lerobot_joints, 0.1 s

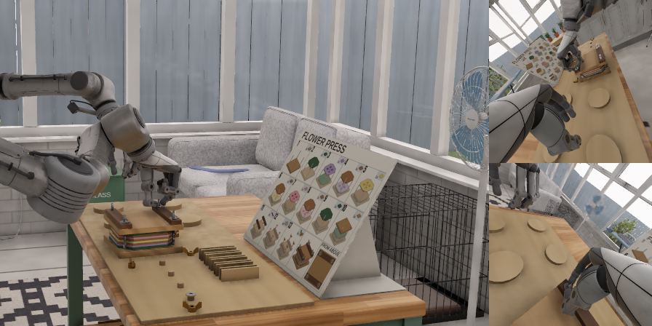R joints 61 20 -62 90 33 -71 49, 698 64 88, 4 2 -100, 88 47 4, 3, tips 17 37 123, 19 65 124, 7 48 73, -11 45 65. L joints 44 67 -40 99 95 -61 -28, 656 317 121, 0 0 -100, -51 86 0, 34, tips 14 -26 134, 25 -75 135, 6 -76 135, -11 -76 131. Torso joints 738. Base. Camera 274 -1629 526, 34 92 -19, 94 -34 3
{"right_j1.pos": 60.9, "right_j2.pos": 19.6, "right_j3.pos": -61.5, "right_j4.pos": 90.4, "right_j5.pos": 33.2, "right_j6.pos": -71.4, "right_j7.pos": 49.5, "right_grip.pos": 3, "right_thumb_x.pos": 17.4, "right_thumb_y.pos": 37.0, "right_thumb_z.pos": 122.6, "right_index_x.pos": 18.8, "right_index_y.pos": 64.6, "right_index_z.pos": 123.7, "right_middle_x.pos": 7.0, "right_middle_y.pos": 47.7, "right_middle_z.pos": 73.0, "right_ring_x.pos": -10.6, "right_ring_y.pos": 45.0, "right_ring_z.pos": 64.6, "left_j1.pos": 44.3, "left_j2.pos": 67.1, "left_j3.pos": -39.6, "left_j4.pos": 98.7, "left_j5.pos": 95.4, "left_j6.pos": -60.7, "left_j7.pos": -27.7, "left_grip.pos": 33, "left_thumb_x.pos": 14.5, "left_thumb_y.pos": -25.6, "left_thumb_z.pos": 134.1, "left_index_x.pos": 24.8, "left_index_y.pos": -75.4, "left_index_z.pos": 135.2, "left_middle_x.pos": 6.4, "left_middle_y.pos": -76.0, "left_middle_z.pos": 135.3, "left_ring_x.pos": -11.2, "left_ring_y.pos": -76.0, "left_ring_z.pos": 131.2, "t1.pos": 738.4, "forward.pos": 0.0, "left.pos": 0.0, "turn_left.pos": 0.0}

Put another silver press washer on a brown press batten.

{"right_j1.pos": 60.9, "right_j2.pos": 19.6, "right_j3.pos": -61.6, "right_j4.pos": 90.3, "right_j5.pos": 33.1, "right_j6.pos": -71.3, "right_j7.pos": 49.5, "right_grip.pos": 4, "right_thumb_x.pos": 17.4, "right_thumb_y.pos": 36.1, "right_thumb_z.pos": 122.6, "right_index_x.pos": 18.9, "right_index_y.pos": 65.6, "right_index_z.pos": 123.5, "right_middle_x.pos": 6.9, "right_middle_y.pos": 47.5, "right_middle_z.pos": 72.5, "right_ring_x.pos": -10.6, "right_ring_y.pos": 44.8, "right_ring_z.pos": 63.9, "left_j1.pos": 44.3, "left_j2.pos": 67.1, "left_j3.pos": -39.6, "left_j4.pos": 98.7, "left_j5.pos": 95.4, "left_j6.pos": -60.7, "left_j7.pos": -27.8, "left_grip.pos": 33, "left_thumb_x.pos": 14.6, "left_thumb_y.pos": -25.6, "left_thumb_z.pos": 134.1, "left_index_x.pos": 24.8, "left_index_y.pos": -76.1, "left_index_z.pos": 135.2, "left_middle_x.pos": 6.4, "left_middle_y.pos": -75.8, "left_middle_z.pos": 136.1, "left_ring_x.pos": -11.2, "left_ring_y.pos": -76.3, "left_ring_z.pos": 131.3, "t1.pos": 738.4, "forward.pos": 0.0, "left.pos": -0.1, "turn_left.pos": 0.0}
